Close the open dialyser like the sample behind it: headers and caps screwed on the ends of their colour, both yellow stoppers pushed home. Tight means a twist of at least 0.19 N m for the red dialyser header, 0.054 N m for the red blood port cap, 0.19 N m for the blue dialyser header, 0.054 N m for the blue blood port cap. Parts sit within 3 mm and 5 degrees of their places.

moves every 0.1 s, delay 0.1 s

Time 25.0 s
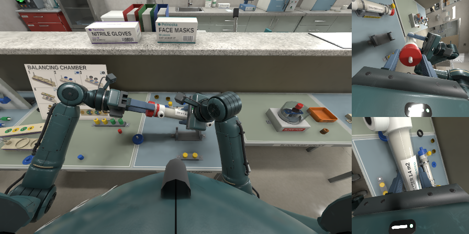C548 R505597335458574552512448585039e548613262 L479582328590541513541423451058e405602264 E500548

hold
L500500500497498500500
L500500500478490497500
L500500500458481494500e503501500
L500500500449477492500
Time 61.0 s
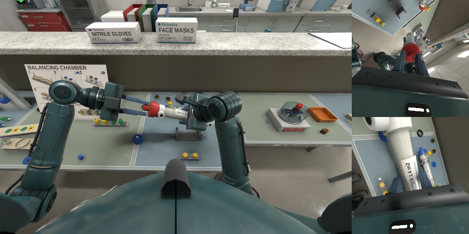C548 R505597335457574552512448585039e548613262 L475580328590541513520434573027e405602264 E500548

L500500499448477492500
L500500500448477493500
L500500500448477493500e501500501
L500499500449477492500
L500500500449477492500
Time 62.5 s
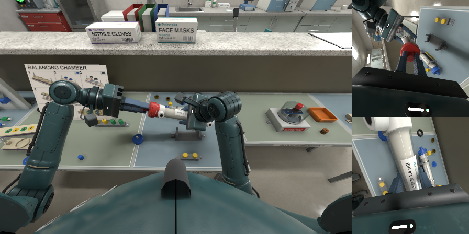C548 R505597335458575552512448585039e548613262 L475580328590541513457589516017e404601264 E500548

L500500500
L500500500500500500496
L500500500511505501500
L500500500531514504500e504502500
L500500500545520507500
L500500500548522508500
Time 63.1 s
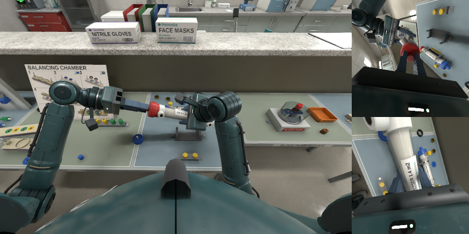C548 R505597335458574552512448585039e548613262 L475580328590541513458577548017e405602264 E500548

L500501499549522508500
L500501500549522507500
L500500500549522507500e503502501
L500500500549522508500
L501500499550522508500
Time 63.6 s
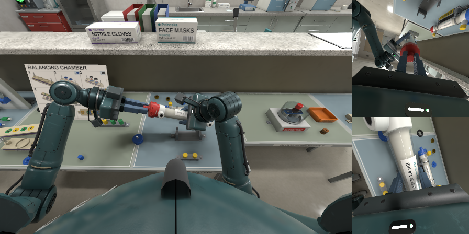C548 R505597335457574552512448585039e548613262 L475580328590541513487498599017e405602264 E500548

L500500499550522508500
L500500500549522508500
L500501500548522507500e503501501
L500501500548522507500
L500501499549522508500
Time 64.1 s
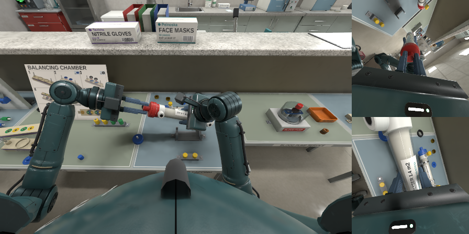C548 R505597335457574552512448585039e548613262 L475580328590541513528420553017e406602264 E500548

L500500499545520507500
L500500500536516506500
L500501500527512505500
L500501500521510504500
L500500499514507502500
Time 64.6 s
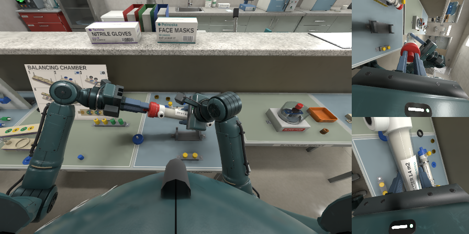C548 R505597335458574552512448585039e548613262 L475580328590541513543412480017e406602264 E500548

L500500499506503501500
hold
hold
L500501500500500501510
hold
L500500500500500500500
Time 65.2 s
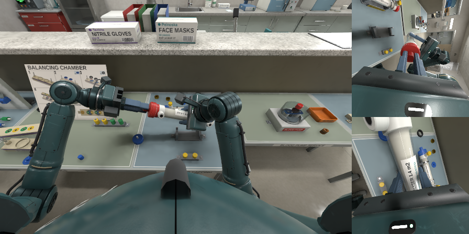C548 R505597335458574552512448584039e548613262 L475580328590541513543415471020e406602264 E500548

L500499500
L500499500488495498500e503501500
L500499500468485495500
L500500500453479493500
L500500500449477493500
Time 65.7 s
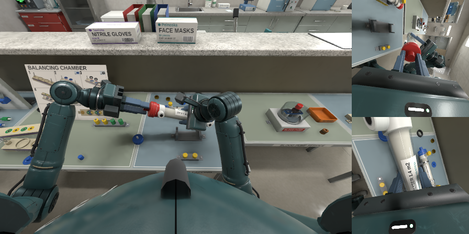C548 R505597335457574552512448585039e548613262 L475580328590541513542409495027e406603264 E500548

L500500500460482494496
L500500500481492497500
hold
L500500500500500500496
hold
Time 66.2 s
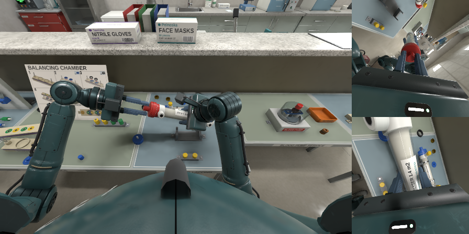C548 R505597335457574552512448585039e548613262 L475581328590541512529421554023e405602264 E500548

L500500500500500500496
hold
L500500500500500500496
hold
hold
L500500499506503501500
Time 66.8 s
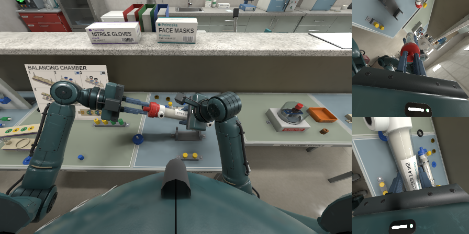C548 R505597335458575552512448585039e548613262 L475581328590541513529421554017e406602264 E500548

L500500499516507503500e503502500
L500500500521509503500
L500500500519509503500
L500501500513506502500
L500501499506503501500
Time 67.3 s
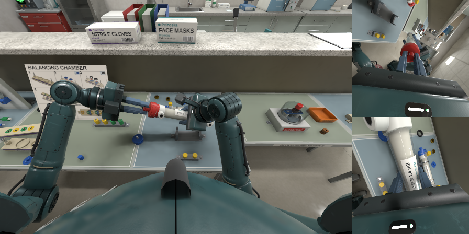C548 R505597335458574552512448584039e548613262 L475580328590541513537411526018e406603264 E500548

L500500499
hold
hold
L500500500505502501500
L500500500512505502500
L500500500520509503500
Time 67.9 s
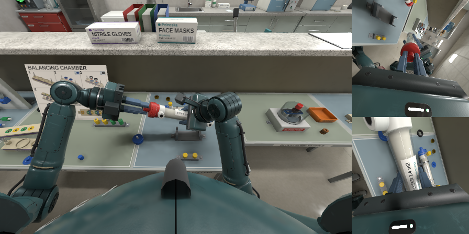C548 R505597335458574552512448585039e548613262 L475580328590541513538410519017e406603264 E500548

L500501500525511504500
L500501500523511504500
L500500499517508503500
L500500500510504501500
hold
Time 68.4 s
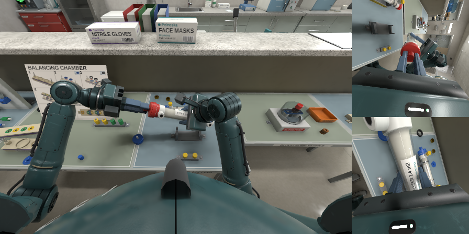C548 R505597335458574552512448584039e548613262 L475581328590541513543413478017e406602264 E500548

hold
L500500500500500501512
hold
hold
hold
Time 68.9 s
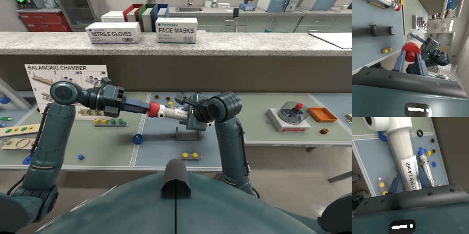C548 R505597335457574552512448585039e548613262 L475581328590542513543414475029e406602264 E500548

L499499499
L491496498
L482492498499500500540
L471488497491496501540
R500500499501499499500 L464488496481491504540
